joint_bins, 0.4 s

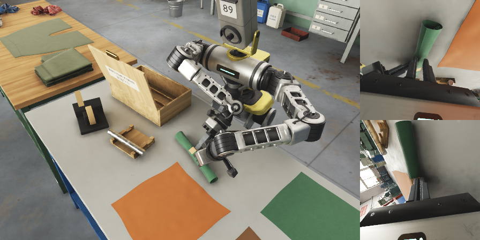R joints 112 -19 -111 92 69 -90 37, 433 108 22, 75 -20 -63, -61 16 -78, 4. L joints 100 44 -99 79 -53 83 -78, 486 168 41, -18 -47 -87, 94 -35 0, 16. Torso joints 228. Base. Camera 1009 524 780, -56 -51 -66, -67 74 0

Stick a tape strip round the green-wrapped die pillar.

130 128 131 130 130 125 129 22 128 128 128 128 128 128 128 36 128 128 128 128
